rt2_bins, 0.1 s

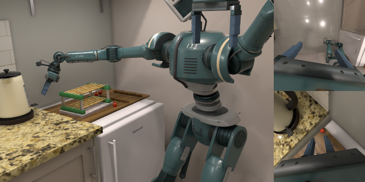R 550 -632 124, 50 -3 -86, -20 -98 -9, 30. L 389 412 454, 0 0 -100, 0 -100 0, 110. Base. Camera 960 920 535, -53 -81 -27, -83 56 -4

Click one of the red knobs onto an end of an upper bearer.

0 137 125 121 122 123 117 184 128 128 128 128 128 128 0 128 128 128
